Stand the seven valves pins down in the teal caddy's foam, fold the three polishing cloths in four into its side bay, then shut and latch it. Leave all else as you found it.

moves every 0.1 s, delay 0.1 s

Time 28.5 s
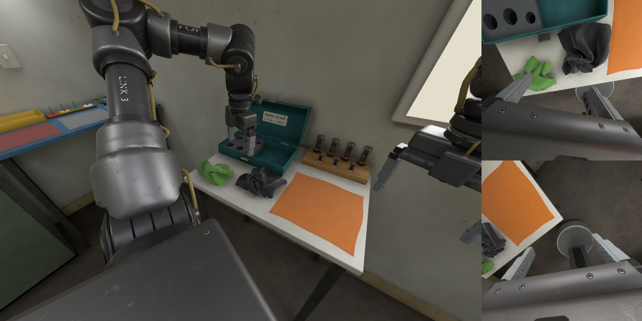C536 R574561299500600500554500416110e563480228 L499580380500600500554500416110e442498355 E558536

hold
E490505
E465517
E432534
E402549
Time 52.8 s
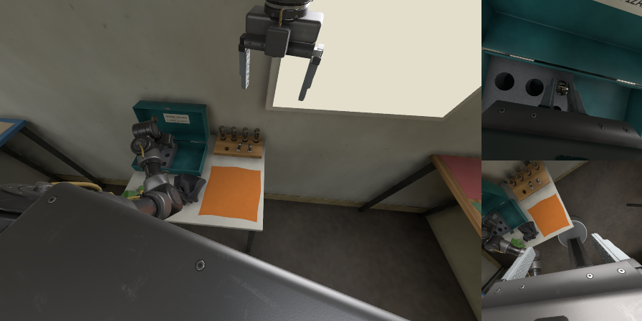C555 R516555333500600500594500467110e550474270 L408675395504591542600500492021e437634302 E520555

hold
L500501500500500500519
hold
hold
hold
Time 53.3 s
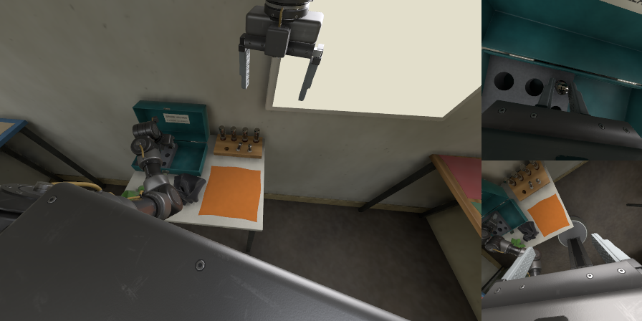C555 R516555333500600500594500467110e550474270 L408675395504591542600500492034e437634302 E520555

hold
hold
hold
hold
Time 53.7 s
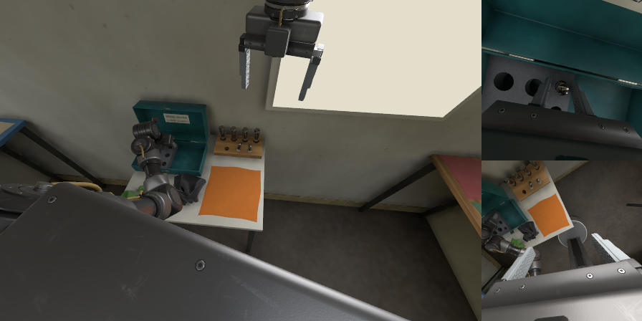C555 R516555333500600500594500467110e550474270 L408675395504591542600500492040e437634302 E520555

hold
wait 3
Le492500499
Le486500499
Le483499499
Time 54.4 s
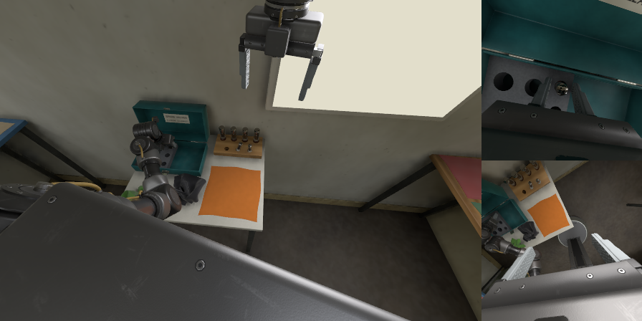C555 R516555333500600500594500467110e550474270 L408675395503591542600500492040e436634302 E520555

Le483498501
Le481497501
Le479497501
Le479496502
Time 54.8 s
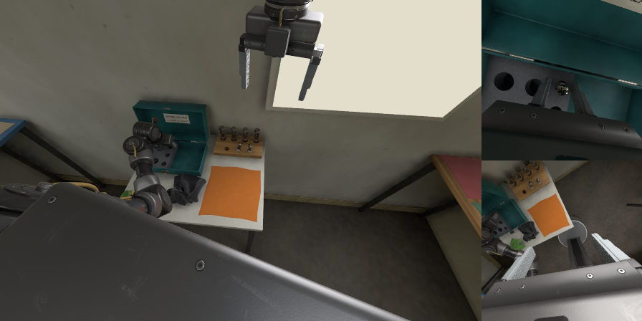C555 R516555333500600500594500467110e550474270 L408675395503591542600500492040e429634301 E520555

Le477495502
Le475493502
L500499500e473491502
Le472490502
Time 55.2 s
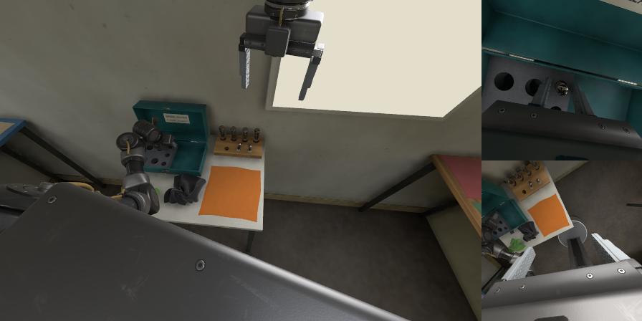C555 R516555333500600500594500467110e550474270 L408675395503590542600500492040e420632302 E520555

Le470489503
Le470487503
Le470486503
Le469484503
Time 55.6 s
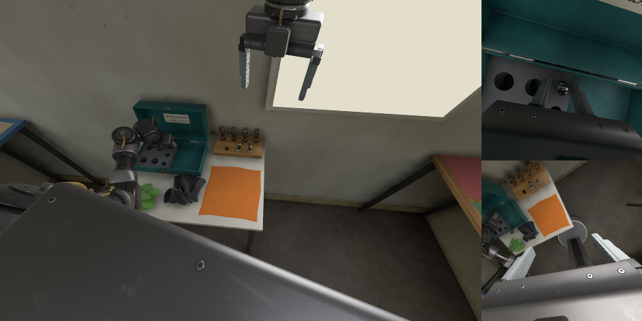C555 R516555333500600500594500467110e550474270 L408675395503591542600500492040e409628302 E520555

Le470482504
Le471480505
Le472478506
Le473478507
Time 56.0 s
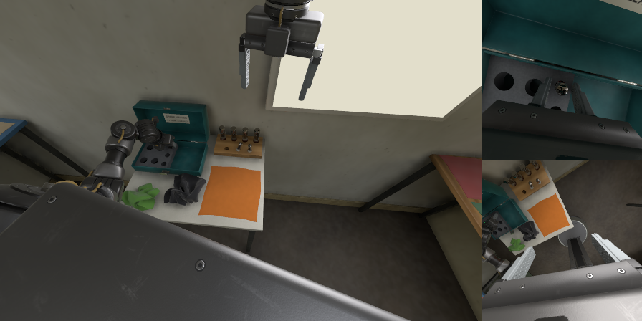C555 R516555333500600500594500467110e550474270 L408675395503591542600500492040e397621303 E520555

Le475476508
Le477475508
Le479474509
Le481474510
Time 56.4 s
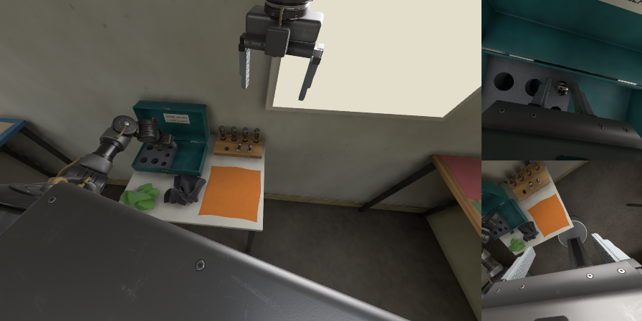C555 R516555333500600500594500467110e550474270 L409675395503591542600500492040e387612306 E520555

Le483474510
L500498500e486475510
L500494498e489481506
L500488496
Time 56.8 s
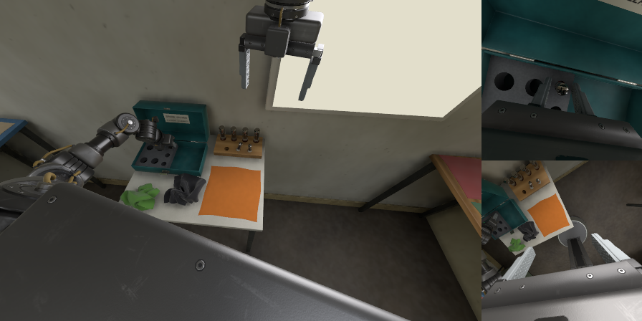C555 R516555333500600500594500467110e550474270 L408675395503591542600500492040e380603309 E520555

L500484494
L500481494
L500482494
L500483495
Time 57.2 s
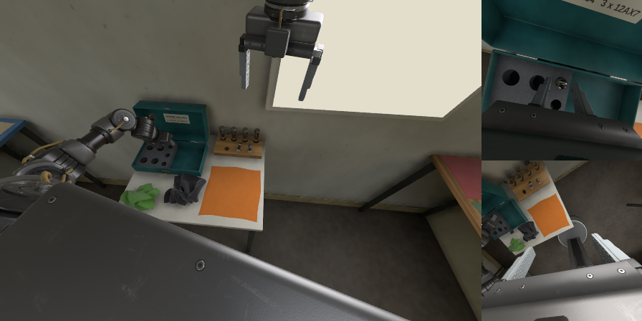C555 R516555333500600500594500467110e550474270 L408669393504590542600500492040e377598309 E520555

L505486496499501500500
L512488497499502500500e500494506
L522489496499503500500e505497510
L530490494498504501500e510501512
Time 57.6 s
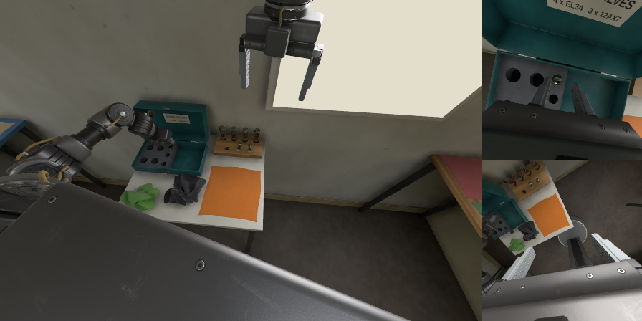C555 R516555333500600500594500467110e550474270 L411663392504591542599500490040e376596310 E520555

L540491493497505501500
L546492493497506501500
L552493493497507500500e524500524
L554494493496508501500e526495527
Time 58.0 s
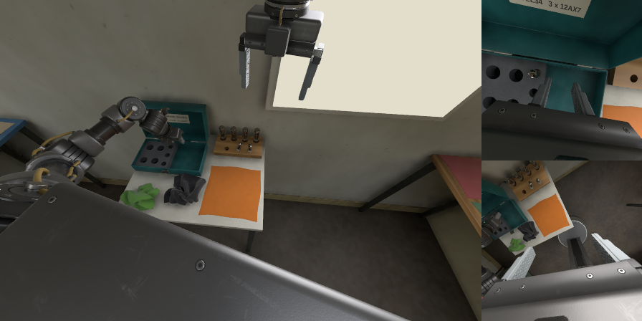C555 R516555333500600500594500467110e550474270 L427660389506592538599501483040e381597316 E520555

L554494493496509501500
L552495492496509501500
L549497493496508501500e532499524
L545498494495508501500e529491525
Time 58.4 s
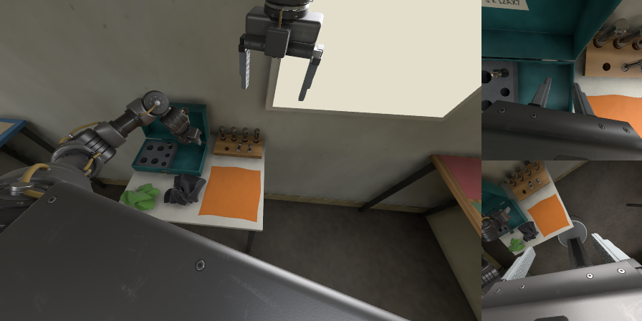C555 R516555333500600500594500467110e550474270 L447658386509594533596501471040e393597325 E520555

L541499496495509502500e528485525
L539501498495510502500e530483524
L538502501494512503500e534481525
L538503503494513504500e540480526
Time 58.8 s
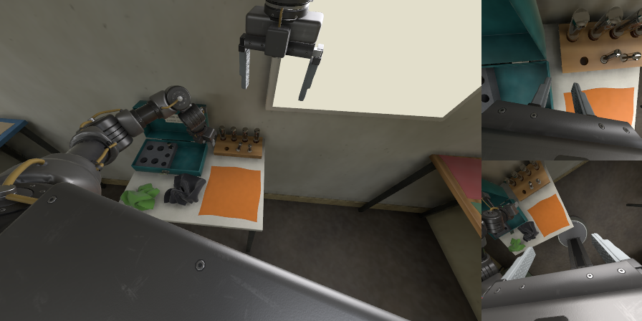C555 R516555333500600500594500467110e550474270 L464658385510596525592501460040e404593335 E520555

L539503506493514505500e545478525
L539504507493514505500e550477523
L538504509493515505500e553476520
L536505509493515505500e557476516
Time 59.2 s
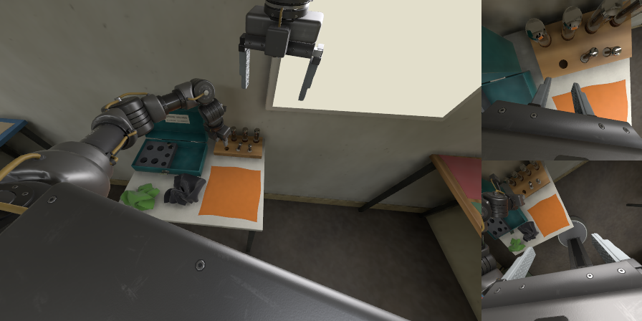C555 R516555333500600500594500467110e550474270 L479660388508599514582502443040e421584345 E520555

L533505510494514505500e560477512
L530505510494513505500e563482505
L526506510495511504500e563489500
L522507508496509503500
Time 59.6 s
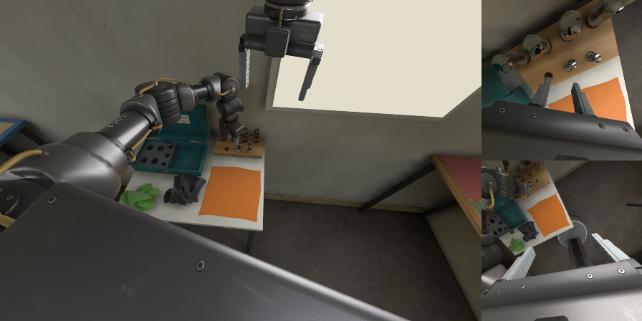C555 R516555333500600500594500467110e550474270 L491662392503600504570501428040e445576350 E520555

L516508507497507502500
L510507505498504502500
L505509503499502501500
L503511502
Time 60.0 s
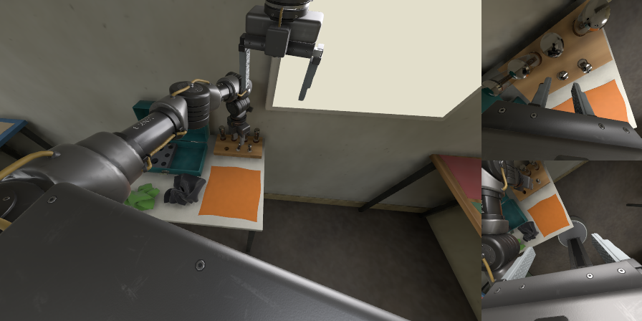C555 R516555333500600500594500467110e550474270 L497665394500600500563500423040e466574347 E520555

L501515501
L502516502
L501517502
L501517502
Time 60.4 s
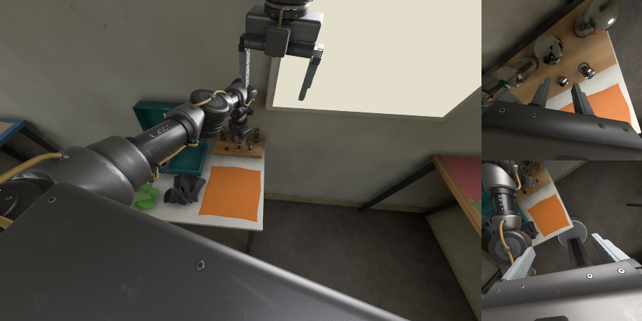C555 R516555333500600500594500467110e550474270 L498670395501600500563500422040e477578342 E520555

L500515501
L499512500
L500507500
hold
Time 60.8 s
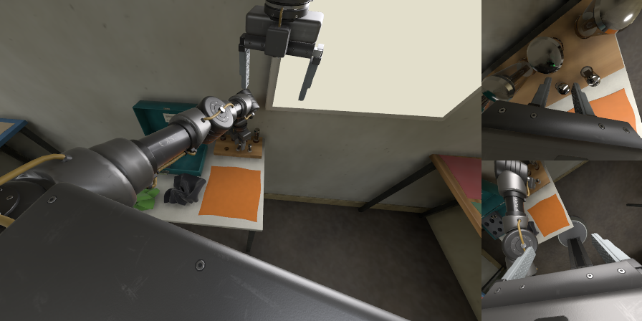C555 R516555333500600500594500467110e550474270 L498676395500600499563499422040e478582340 E520555

hold
hold
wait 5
L500499500500500500497
hold
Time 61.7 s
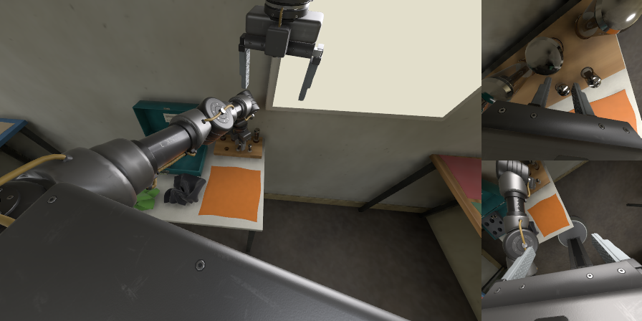C555 R516555333500600500594500467110e550474270 L498676395500600500563500422040e479582339 E520555

L500500500500500500497
hold
L500500500500500500497
hold
